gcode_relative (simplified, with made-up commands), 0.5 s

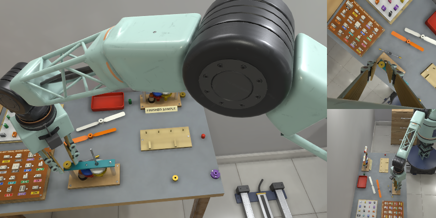R 617 -833 124, 0 0 -100, -100 -7 0, 37. Base. Camera 600 -331 879, -37 -51 -78, -81 58 1

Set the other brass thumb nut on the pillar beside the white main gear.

G91 G1 X-2.0 Y0.2 Z37.9 A0.0 B0.0 C1.2 S34.4
